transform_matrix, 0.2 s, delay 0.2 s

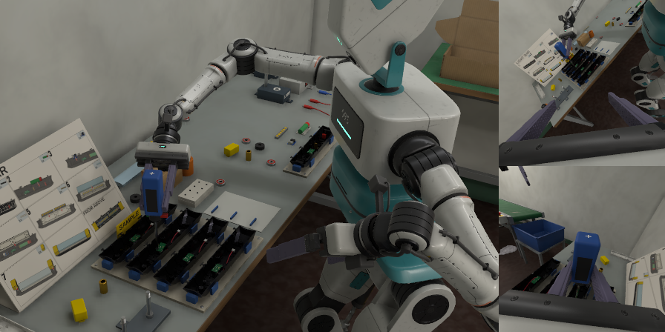R 599 -8 163, 25 87 -43, 96 -28 -1, 42. L 350 381 288, 41 -62 -67, -91 -24 -34, 128. Base. Camera 641 1219 1009, -18 -84 -52, -98 20 3
right matrix: 0.126 0.960 0.248 0.599 0.412 -0.278 0.868 -0.008 0.902 -0.007 -0.431 0.163; gripper: 0.042
left matrix: -0.056 -0.909 0.413 0.350 -0.748 -0.236 -0.620 0.381 0.662 -0.344 -0.667 0.288; gripper: 0.128
base: 0.000 0.000 0.000

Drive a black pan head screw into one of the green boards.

right matrix: 0.129 0.961 0.246 0.598 0.416 -0.278 0.866 -0.008 0.900 -0.010 -0.436 0.158; gripper: 0.032
left matrix: -0.055 -0.909 0.413 0.350 -0.748 -0.236 -0.621 0.381 0.662 -0.343 -0.667 0.288
